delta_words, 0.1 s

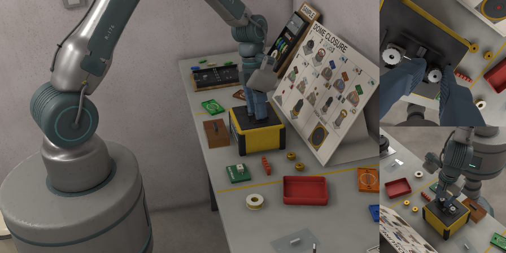R 134 689 1125, 7 98 -20, 38 -21 -90, 27. Camera 806, -6 53 84, 99 10 0

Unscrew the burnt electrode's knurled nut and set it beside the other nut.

R left 6 near 1 cw 29
